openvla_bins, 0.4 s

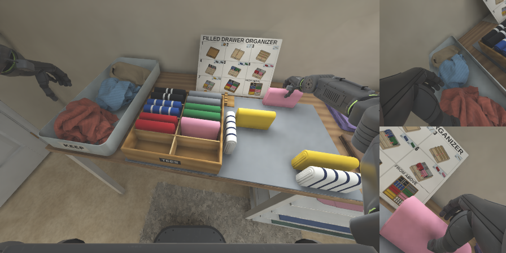R 484 -181 722, 5 37 93, 15 -92 36, 47, tips 13 8 105, 17 66 105, 3 68 105, -11 69 102, -23 69 93. L -421 -119 467, 0 63 77, 0 77 -63, 63, tips 13 -1 104, 17 -77 105, 3 -77 105, -11 -77 102, -22 -76 91. Base. Head 0 50. Camera 546, 0 -64 -77

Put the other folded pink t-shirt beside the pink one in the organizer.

128 129 128 128 128 128 108 128 133 128 128 123 128 128 123 128 128 123 128 128 123 128 128 128 128 128 128 128 201 128 128 128 128 128 128 128 128 128 128 128 128 128 128 128 128 128 128 128 128
